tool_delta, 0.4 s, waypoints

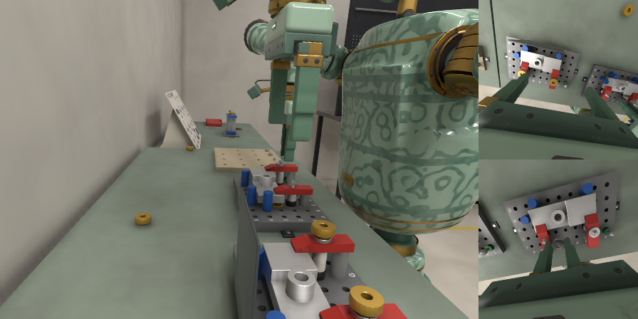R 117 154 659, 0 100 2, -10 -2 100, 24. L 61 45 367, 0 100 1, -9 -1 100, 110. Base. Camera 269, 1 25 97, 100 -6 0

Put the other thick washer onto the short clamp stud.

R491461532501500500477 L500500500500500500500 B500500500
